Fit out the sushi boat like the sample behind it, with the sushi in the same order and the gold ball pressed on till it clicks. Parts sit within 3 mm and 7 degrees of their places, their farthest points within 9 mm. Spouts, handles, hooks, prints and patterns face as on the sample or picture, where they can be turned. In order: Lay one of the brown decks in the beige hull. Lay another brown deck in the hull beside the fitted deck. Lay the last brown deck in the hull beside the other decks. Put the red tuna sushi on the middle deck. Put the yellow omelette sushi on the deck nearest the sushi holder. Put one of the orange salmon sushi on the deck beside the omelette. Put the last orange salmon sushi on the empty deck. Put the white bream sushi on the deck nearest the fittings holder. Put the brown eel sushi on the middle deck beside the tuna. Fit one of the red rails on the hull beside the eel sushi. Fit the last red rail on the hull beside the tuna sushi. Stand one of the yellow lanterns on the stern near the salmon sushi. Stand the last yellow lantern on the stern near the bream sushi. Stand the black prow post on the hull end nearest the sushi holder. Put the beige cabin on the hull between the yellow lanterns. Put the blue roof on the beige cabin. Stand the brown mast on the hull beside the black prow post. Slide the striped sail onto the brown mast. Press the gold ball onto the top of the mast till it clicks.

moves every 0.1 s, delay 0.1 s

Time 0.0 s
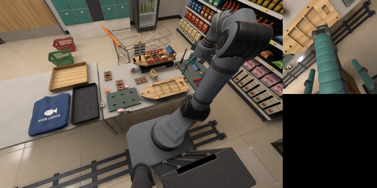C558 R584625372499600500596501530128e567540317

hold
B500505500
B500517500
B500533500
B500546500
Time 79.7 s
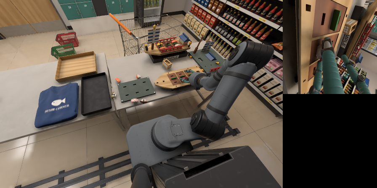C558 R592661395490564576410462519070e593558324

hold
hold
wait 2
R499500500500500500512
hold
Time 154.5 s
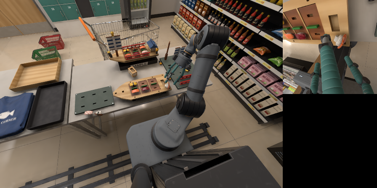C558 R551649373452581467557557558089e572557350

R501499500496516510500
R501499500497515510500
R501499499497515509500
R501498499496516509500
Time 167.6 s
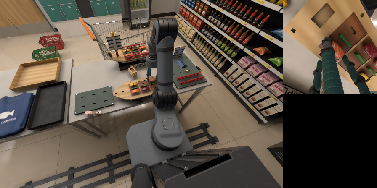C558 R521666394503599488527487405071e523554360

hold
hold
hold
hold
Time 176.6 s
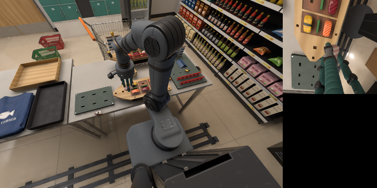C558 R482641354499600499595501470039e517538317

R547512519500499499500
R546514519500498500500
R546514519501498500500
R546514519501498499500
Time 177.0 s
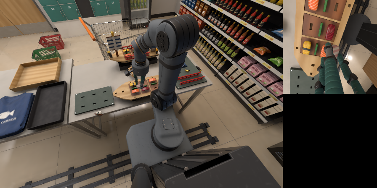C558 R503647362499600499596501473039e526538322

R546515518
R545516519500499499500
R542518518501499499500
R528521511
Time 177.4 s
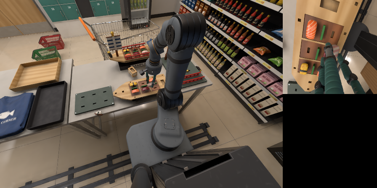C558 R523654371499600499597501475039e533540331

R512521504502500499500
R502513501
R499504500
hold
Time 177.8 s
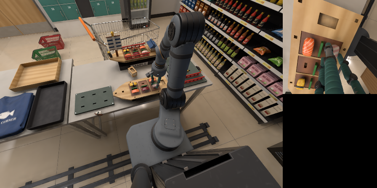C558 R528661373500600501597500475039e534541336

hold
R500500500
R499502500500501500500
R499504500501502500500
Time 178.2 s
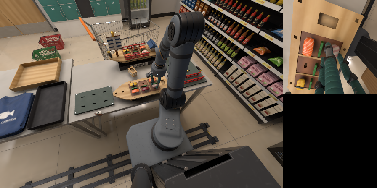C558 R528661373500600501597500475039e534541336

R499505499
R500500500500500500500
hold
hold
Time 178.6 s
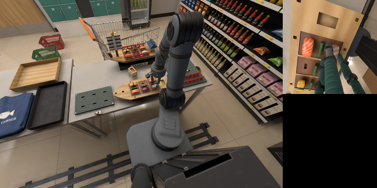C558 R528662373500600501596500474039e534541336

hold
hold
hold
hold
R500501500
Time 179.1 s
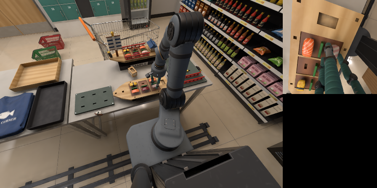C558 R528662373500600501596500474039e533541336

R500502500
R500503500
hold
R500503500500500500500
hold
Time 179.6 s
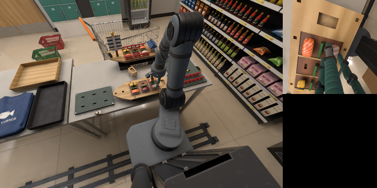C558 R528662373500600502596500474039e533541337

hold
hold
R501502500
hold
R501503499
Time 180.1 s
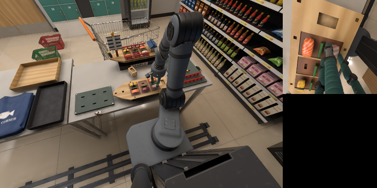C558 R528662373500600502596500474039e534541337

R500503499
R499503499
hold
R499502500
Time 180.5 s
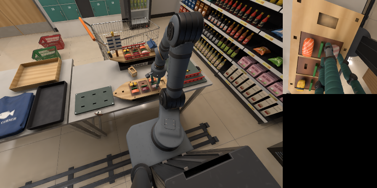C558 R528662373501600502596500474039e533541336

R499503501
hold
R500500499
R500501498
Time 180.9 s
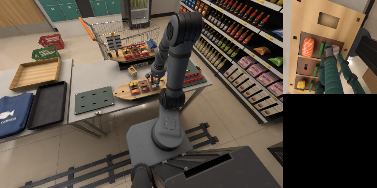C558 R527663373500600502596500474039e533542337

R500502499
R500503500
R500503500
R500503500
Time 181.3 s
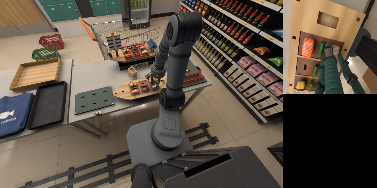C558 R527664372500600502596500474039e533542338

R500502500
R500502500
R500503500
R500504500
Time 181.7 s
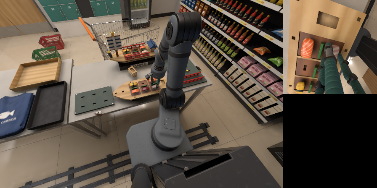C558 R527664373500600502596500473039e533542339

hold
hold
R500503501499500500500
R500502501
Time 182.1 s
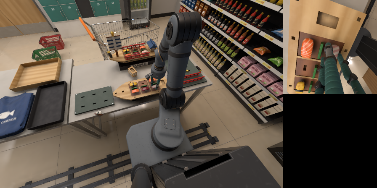C558 R527664373500600502596501473039e533542339

hold
R500500500500500500500
hold
hold
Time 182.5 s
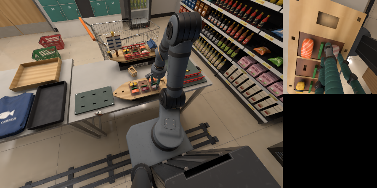C558 R528664372499600501596501473039e533542339

hold
hold
R500500500500500500510
hold
hold
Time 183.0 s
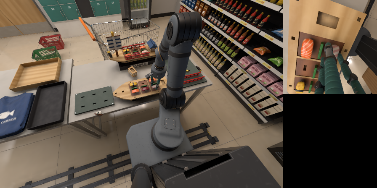C558 R528664372499600501596501473045e533542339

hold
R500498500
R500489500
R498479499
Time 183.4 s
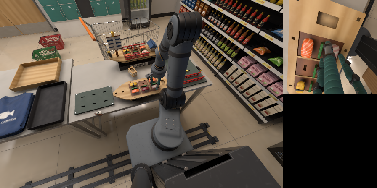C558 R528662372499600501596501473049e534542337

R488478494503501500500
R478483489505502500540
R475489487505502500500
R477493488504502500500
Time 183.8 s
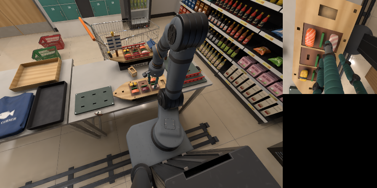C558 R520654369500600507596502471058e531538324

R479495489504502500500
R479495489504502500500e504499485
R475493487505503501500e515499488
R470490483506503501500e514499488
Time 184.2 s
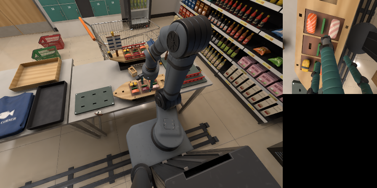C558 R509651362500599516594505467089e531538317

R464488480507503501500e509499489
R458486478508504501500e502500491
R455485476509504501500e495500495
R453485475509504501500e486500501
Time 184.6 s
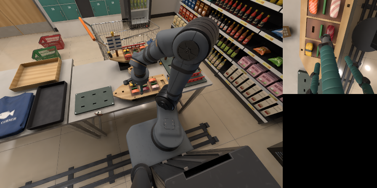C558 R491645353501595530593510464089e532537313

R453485475509505501500e475500504
R453489474510505501500e463501502
R452494473510505501500e453503496
R452499473510505501500
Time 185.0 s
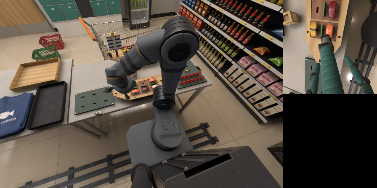C558 R472640343503590543590516459089e516538313

R451504474510505501500
R452509474510504501500
R454513475510504501500
R456517476510504501500
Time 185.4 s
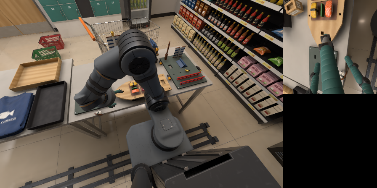C558 R449644330507581558586524455089e488543302

R456520476510504501500
R456522476509503501500
R458524476509503501500
R462529479508503501500
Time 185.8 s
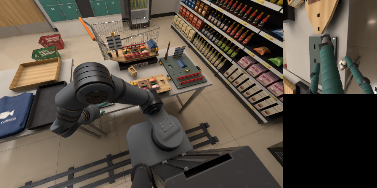C558 R432653321511573567584530454089e462557287

R466535482507502501500
R474536487506501500500
R482534491504501500500
R487530493502501501500
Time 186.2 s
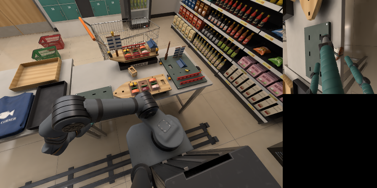C558 R420668314514566574582534454089e445575276

R490525495501500501500
R494515498
R498505500
hold
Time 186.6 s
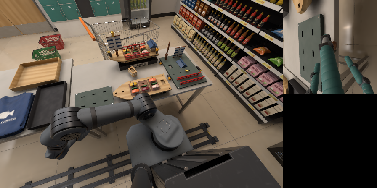C558 R417675313514565575581535454089e441582273

hold
R502511502500499502500
R503521503501499504500
R502522503501499503500
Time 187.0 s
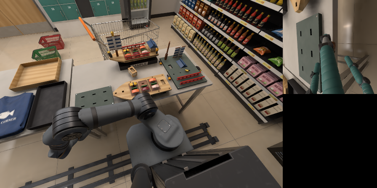C558 R418680314511565575581538455089e441585273

R501518501500499502500
R500510500
hold
hold
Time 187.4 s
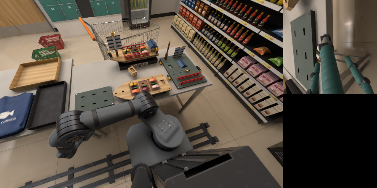C558 R418684314509565575580540456089e441588273

R500500500500500500477
hold
hold
hold
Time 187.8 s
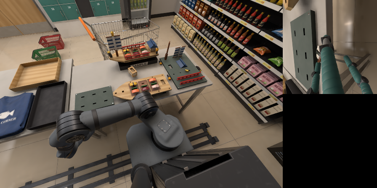C558 R418685314509565576580540456072e441588273

hold
hold
R500499500
R499493503
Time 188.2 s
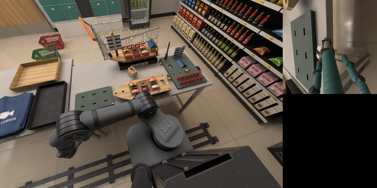C558 R418684314509565576581540456071e441588273

R498486507
R498483509
R498484509
R498490505
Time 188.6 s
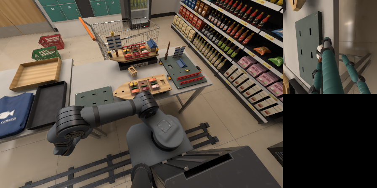C558 R417678317509565575581540456071e442583276

hold
hold
R500500500
R501498501499500500500
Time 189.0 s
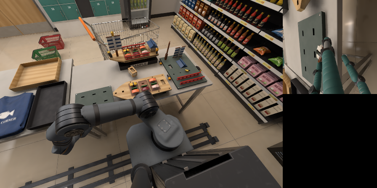C558 R417677318509565576580540456071e442582276

R506489505496499499500
R512478510493498499500
R518468516489498499500
R523463521486498499500
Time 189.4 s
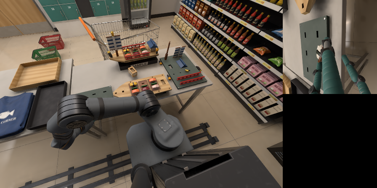C558 R423666323507574566582533454071e451570285

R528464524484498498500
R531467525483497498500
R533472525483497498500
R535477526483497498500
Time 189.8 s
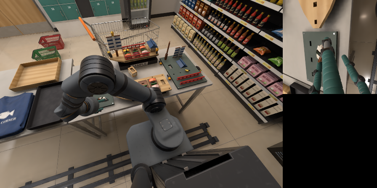C558 R437653334506589545586519452071e474551304

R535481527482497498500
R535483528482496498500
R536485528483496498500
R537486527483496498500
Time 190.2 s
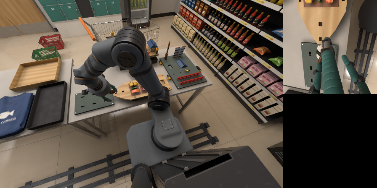C558 R451646344506597523588506453071e495543318

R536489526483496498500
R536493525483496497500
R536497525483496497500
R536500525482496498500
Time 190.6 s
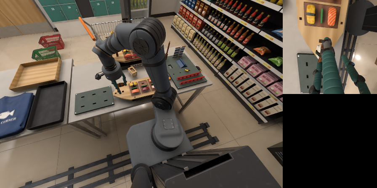C558 R468642356508599493591490459070e505543329

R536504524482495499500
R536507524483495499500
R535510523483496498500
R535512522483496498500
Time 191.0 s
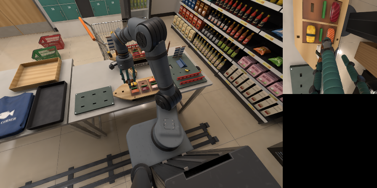C558 R482645365510595470593480468070e507550346

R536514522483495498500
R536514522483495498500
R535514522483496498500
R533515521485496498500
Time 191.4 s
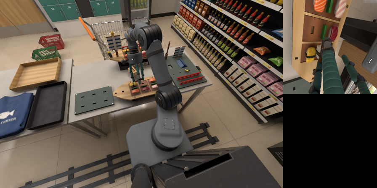C558 R498651376514583446594471480070e509566366

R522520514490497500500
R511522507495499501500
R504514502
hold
